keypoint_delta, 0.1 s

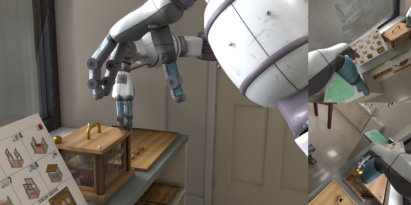R -93 353 1220, 1 100 4, -2 4 -100, 18, tips 21 39 153, 34 78 155, 9 77 155. L -26 132 665, 0 100 -1, 94 0 -33, 119, tips 21 14 152, 30 -130 154, 6 -130 154. Base. Camera 543, 0 23 97, 100 0 0

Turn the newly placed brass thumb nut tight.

R500499501510501479495499514t501510498i499493498m499496498 L500501500 B500500500
